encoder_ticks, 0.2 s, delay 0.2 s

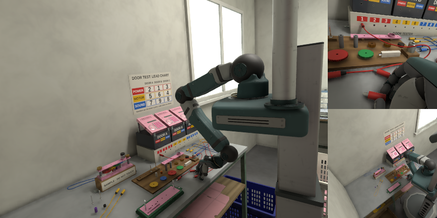R joints 14 101 128 -96 45, 311 -25 -4, 40 34 -85, 67 -75 1, 2, tips 18 33 105, 19 58 107, 6 43 74. Torso joints 824. Camera -76 733 527, 58 -79 -18, -81 -57 -10
2204,3194,3501,953,2563,2,18,33,105,19,58,107,6,43,74,824

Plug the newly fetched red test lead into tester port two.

2204,3196,3497,954,2563,0,18,39,103,19,53,105,6,43,68,823
